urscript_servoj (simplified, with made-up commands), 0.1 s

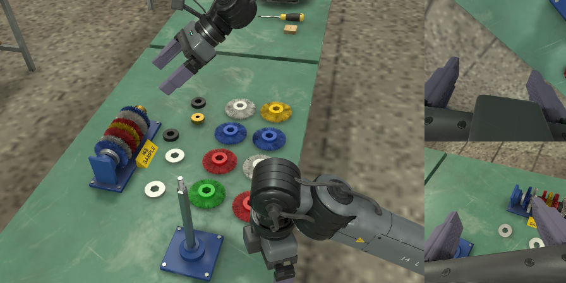R joints 56 70 -46 102 -51 -27 -79, 643 -426 361, 80 1 -60, 1 -100 0, 94. L joints 33 -15 -27 80 8 -115 23, 534 -21 189, 0 0 -100, 0 -100 0, 94. Torso joints 488. Base. Camera 686 345 850, -13 -73 -67, -97 23 -6
right: servoj([0.9821, 1.2270, -0.8089, 1.7787, -0.8928, -0.4742, -1.3867])
right: rq_move(0)
left: servoj([0.5722, -0.2533, -0.4735, 1.3891, 0.1396, -2.0102, 0.4031])
left: rq_move(0)
set_torso([0.488])
set_base([0.000, 0.000, 0.0000])

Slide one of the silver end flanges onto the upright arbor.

right: servoj([0.9613, 1.2222, -0.8173, 1.7684, -0.8580, -0.4765, -1.4037])
left: servoj([0.5656, -0.2476, -0.4809, 1.4026, 0.1397, -2.0046, 0.4069])
